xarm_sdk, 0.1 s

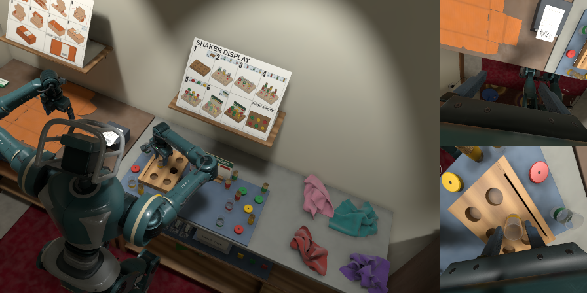R 474 -42 91, -1 0 -100, 36 93 0, 46. L 332 361 302, 0 0 -100, 0 -100 0, 110. Base. Camera -507 -572 1566, 62 16 -77, 39 -91 12
right.set_servo_cartesian([474.4, -41.7, 90.6, -180.0, -0.4, 158.9])
right.set_gripper_position(359)
left.set_servo_cartesian([331.6, 361.2, 302.2, 180.0, 0.0, 0.0])
left.set_gripper_position(850)
base.move(0.0, 0.0, 0.0)

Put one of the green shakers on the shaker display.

right.set_servo_cartesian([474.5, -41.8, 95.2, -180.0, -0.4, 158.4])
base.move(-0.2, -0.2, 0.0)
